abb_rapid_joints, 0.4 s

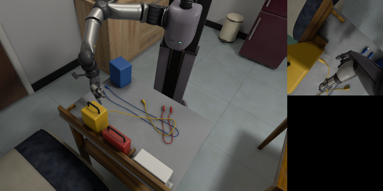R joints 107 57 56 82 124 54 -51, 574 -216 103, 42 79 -45, -22 -38 -90, 59, tips 13 -9 104, 13 87 104, 5 36 63, -8 34 55. Torso joints 707. Base. Camera 1076 136 788, -65 -20 -73, -36 93 7
MoveAbsJ [107.1,57.1,55.7,82.3,124.4,54.0,-51.3], vmax, fine, tool0;
g_MoveTo 58.8;
Set_thumb [12.9,-9.5,103.6];
Set_index [13.1,87.5,104.4];
Set_middle [5.1,36.4,62.7];
Set_ring [-8.1,33.9,55.4];
Set_torso [707.1];
Set_base [0.0,0.0,0.0];

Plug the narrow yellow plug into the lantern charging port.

MoveAbsJ [120.7,52.3,39.4,99.4,93.4,41.9,-17.0], vmax, fine, tool0;
g_MoveTo 31.0;
Set_thumb [12.1,9.2,104.9];
Set_index [12.1,66.1,105.3];
Set_middle [5.1,36.4,62.5];
Set_ring [-8.1,33.9,55.5];
Set_base [-0.1,-0.2,0.0];
